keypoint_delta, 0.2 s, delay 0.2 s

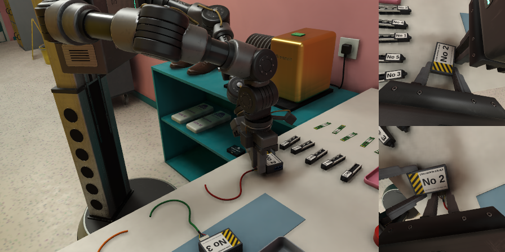R 147 521 716, 3 100 0, 34 -1 -94, 21. L 169 523 774, 23 71 -67, -95 0 -33, 49. Camera 542, -4 47 88, 100 8 0

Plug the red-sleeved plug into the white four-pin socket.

R499500500495501514506500486 L500499500484500494516500505
